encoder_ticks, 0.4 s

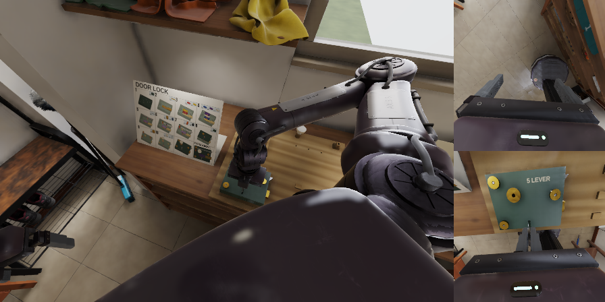R joints 85 62 -107 135 -76 -17 31, 295 -213 124, 0 0 -100, -76 -65 0, 5. L joints -10 120 10 136 -67 19 146, 333 311 264, 0 0 -100, 0 -100 0, 110. Torso joints 798. Base. Head -30 56. Camera 116 -36 697, 49 -29 -83, -50 -86 0
3010,2757,829,3587,1182,1850,2399,5,1930,3412,2165,3600,1288,2260,3706,110,798,0,0,2048,1704,2680

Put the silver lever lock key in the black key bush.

2998,2754,823,3576,1195,1836,2388,0,1930,3412,2165,3600,1288,2260,3706,110,798,0,0,2048,1706,2680
